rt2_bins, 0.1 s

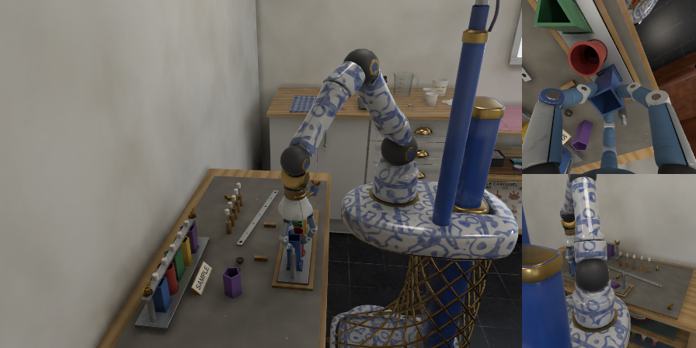R 361 319 999, 0 -6 -100, -50 86 -6, 34, tips 0 -27 146, 17 10 145, -24 14 146. Base. Camera 271 1263 1681, 17 -88 -45, -98 -17 -4

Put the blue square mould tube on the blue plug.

0 127 128 124 128 126 128 221 128 128 128 128 128 128 128 128 128 128 128 128
